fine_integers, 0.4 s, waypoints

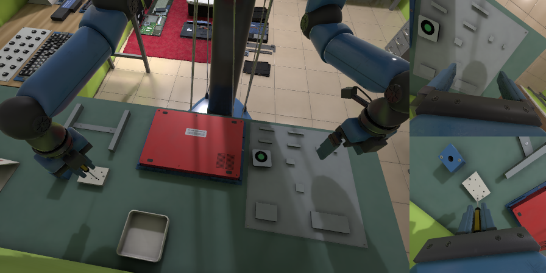R 627 -317 103, 0 0 -100, -90 43 0, 18. L 480 339 135, 0 0 -100, -30 95 0, 94. Base. Camera 794 19 633, -51 -7 -86, -16 99 2
62658,-31666,10324,16695,-26587,10,1755,47980,33893,13537,-4740,31040,-5,9400,0,0,0

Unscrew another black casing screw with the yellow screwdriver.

62549,-31830,10083,16732,-26563,10,0,47969,33900,13542,-4739,31039,-7,9400,12,-14,0
